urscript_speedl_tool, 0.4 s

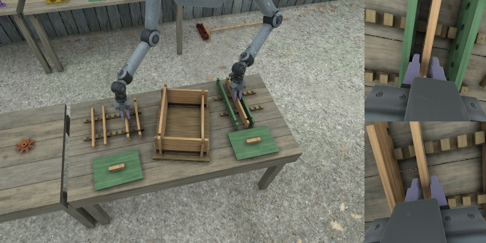R -358 1321 956, 8 94 -34, -98 1 -22, 24. L 374 1321 1117, 8 94 -33, -98 0 -22, 24. Base. Camera 1390, 0 82 57, 100 0 0

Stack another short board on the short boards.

speedl(in_tool([0.000, 0.000, 0.000, 0.00, 0.00, 0.00]), a=5) # right
rq_move(255) # right
speedl(in_tool([0.000, 0.000, 0.000, 0.00, 0.00, 0.00]), a=5) # left
rq_move(255) # left
set_base([0.000, 0.000, 0.000])
